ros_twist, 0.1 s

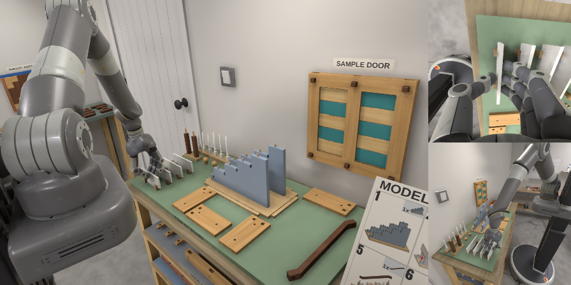R 335 503 82, 10 1 -100, 98 18 10, 8, tips 0 -19 176, 30 13 178, 0 13 178, -30 13 178. Base. Camera 93 -557 647, 43 81 -41, 86 -50 -11

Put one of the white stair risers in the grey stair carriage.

twist: {linear: {x: 0.000, y: 0.000, z: 0.000}, angular: {x: 0.00, y: 0.00, z: 0.00}}
gripper: {position: 0.000}
thumb: {thumb_x: 0.000, thumb_y: 0.014, thumb_z: -0.010}
index: {index_x: 0.000, index_y: -0.018, index_z: -0.010}
middle: {middle_x: 0.000, middle_y: -0.018, middle_z: -0.010}
ring: {ring_x: 0.000, ring_y: -0.018, ring_z: -0.010}
cmd_vel: {linear: {x: 0.000, y: 0.000}, angular: {z: 0.00}}
